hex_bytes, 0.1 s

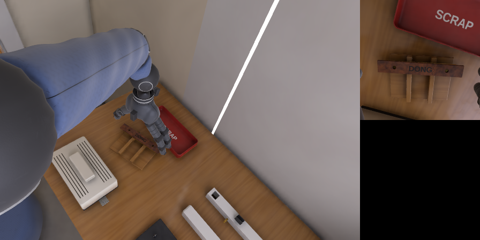R -22 720 465, 0 100 0, 84 1 -54, 152, tips 0 -104 169, 15 103 171, -15 103 171. Base. Camera 784, 13 80 59, 99 -15 0

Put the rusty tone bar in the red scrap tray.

7FF8018298008008000008008008008007E480E8007E480E800800800
